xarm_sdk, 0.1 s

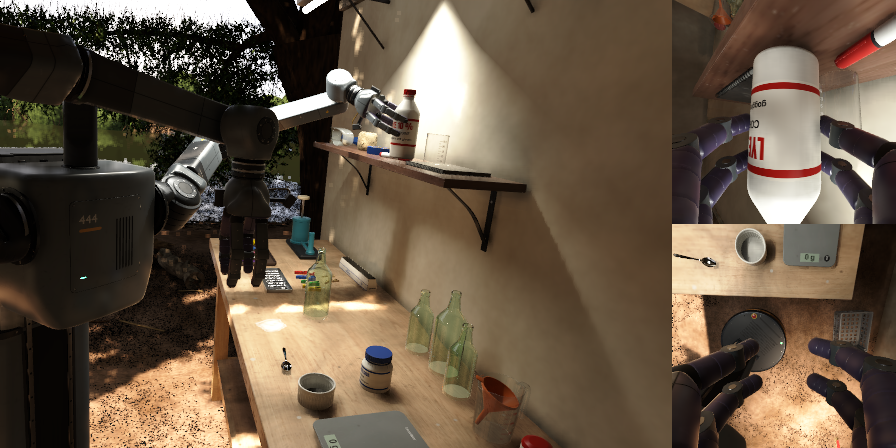R 414 60 1241, 0 -2 -100, 75 -67 1, 52, tips 22 -36 176, 22 36 176, -22 35 176, -22 -35 176. L 470 752 1539, 91 -7 -40, 8 100 1, 66, tips 22 43 175, 22 -42 175, -22 -40 175, -22 42 176. Camera 918 -629 1537, -41 89 -22, 89 44 11
right.set_servo_cartesian([414.3, 60.4, 1240.6, 179.3, 0.7, 48.2])
right.set_gripper_position(294)
right.move_thumb(22.2, -35.6, 175.9)
right.move_index(22.1, 35.9, 176.1)
right.move_middle(-22.1, 35.3, 176.0)
right.move_ring(-22.1, -35.0, 176.0)
left.set_servo_cartesian([470.1, 752.3, 1538.6, 178.8, 66.3, 174.0])
left.set_gripper_position(368)
left.move_thumb(22.0, 42.7, 175.3)
left.move_index(22.1, -42.0, 175.4)
left.move_middle(-22.1, -40.4, 175.4)
left.move_ring(-22.1, 41.8, 175.7)

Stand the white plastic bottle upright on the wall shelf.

right.set_servo_cartesian([413.8, 59.4, 1240.8, 179.3, 0.6, 48.2])
right.move_thumb(22.3, -35.5, 176.0)
right.move_index(22.1, 35.8, 176.1)
right.move_middle(-22.1, 35.1, 175.9)
right.move_ring(-22.1, -34.7, 176.1)
left.set_servo_cartesian([469.6, 750.9, 1529.3, 178.7, 66.4, 173.9])
left.set_gripper_position(285)
left.move_thumb(22.2, 13.9, 166.7)
left.move_index(23.1, 0.0, 161.4)
left.move_middle(-21.1, 0.6, 162.3)
left.move_ring(-21.1, -0.2, 162.7)
